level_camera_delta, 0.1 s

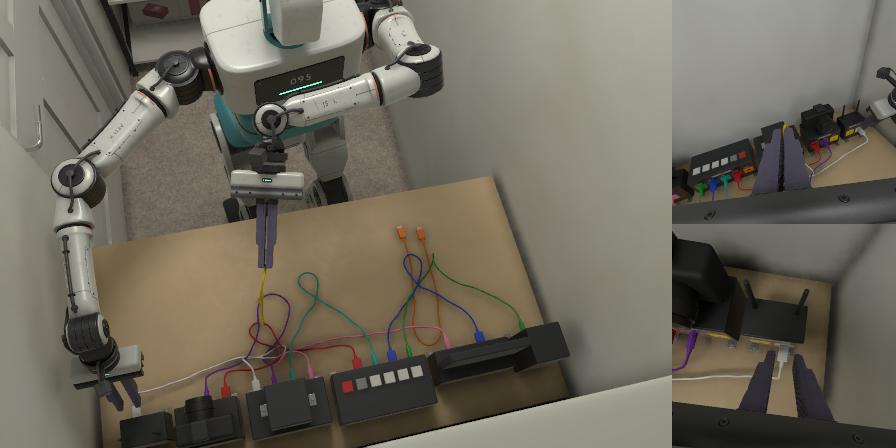R -370 1334 118, 9 92 -38, -98 0 -22, 25. L -73 1053 346, -2 49 -87, -100 1 3, 3. Base. Camera 2255, 5 93 37, 100 -5 0

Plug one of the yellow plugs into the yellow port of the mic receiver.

R500500500 L435500482493529502497 B500500500
